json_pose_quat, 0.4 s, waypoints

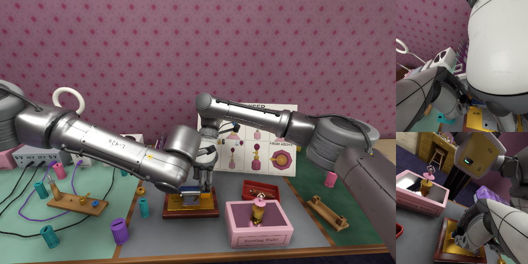R 599 -58 889, 0 0 -100, -94 33 0, 18, tips 16 33 134, 26 67 135, 7 67 134, -11 43 69. L 599 56 888, 0 0 -100, -86 -51 0, 18, tips 16 -33 134, 26 -68 135, 6 -67 135, -11 -43 69. Base. Camera 148 -4 1300, 89 -4 -45, -5 -100 0
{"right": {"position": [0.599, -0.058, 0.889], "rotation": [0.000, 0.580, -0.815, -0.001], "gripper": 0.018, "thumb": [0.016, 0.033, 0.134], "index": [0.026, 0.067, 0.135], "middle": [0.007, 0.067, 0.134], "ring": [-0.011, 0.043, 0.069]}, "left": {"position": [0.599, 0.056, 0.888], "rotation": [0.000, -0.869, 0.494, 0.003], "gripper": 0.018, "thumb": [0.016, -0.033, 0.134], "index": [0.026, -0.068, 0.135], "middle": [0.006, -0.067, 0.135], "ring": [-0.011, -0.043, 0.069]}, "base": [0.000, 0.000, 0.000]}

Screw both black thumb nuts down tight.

{"right": {"position": [0.600, -0.058, 0.889], "rotation": [-0.002, 0.379, -0.925, 0.001], "gripper": 0.003, "thumb": [0.016, 0.045, 0.130], "index": [0.025, 0.061, 0.134], "middle": [0.007, 0.062, 0.133], "ring": [-0.011, 0.043, 0.064]}, "left": {"rotation": [-0.003, -0.736, 0.677, 0.002], "gripper": 0.002, "thumb": [0.016, -0.047, 0.130], "index": [0.025, -0.063, 0.134], "middle": [0.006, -0.061, 0.133], "ring": [-0.011, -0.043, 0.065]}}
